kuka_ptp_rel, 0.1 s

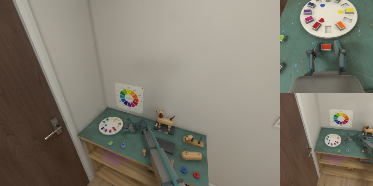R joints -34 75 195 196 58 -55 96, 723 654 25, -2 83 -56, 100 3 0, 47. Torso joints 680. Base. Camera 38 205 894, 79 34 -51, 39 -92 0

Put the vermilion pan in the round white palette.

PTP_REL {A1 0.01, A2 -0.02, A3 0.0, A4 0.0, A5 0.07, A6 -0.01, A7 -0.04}
GRIP(26.7)
